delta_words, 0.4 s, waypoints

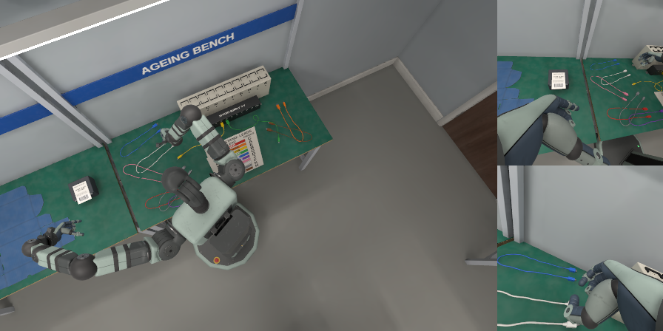R -457 1561 642, -41 90 -14, -31 0 95, 10, tips 14 23 90, 14 55 91, 6 36 62, -9 34 55. L -738 1378 127, 80 59 12, 51 -55 -66, 60, tips 12 11 103, 13 -88 104, 5 -37 62, -8 -34 55. Base. Camera 2523, 2 95 30, 100 -2 0

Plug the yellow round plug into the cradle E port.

R right 76 down 108 near 25 ccw 25 tipleft 1 open 1t500500500i500500500m500500500r500501499 L right 0 tipaway 0 close 1t500499500i499499499m500500500r500500500 B500500500
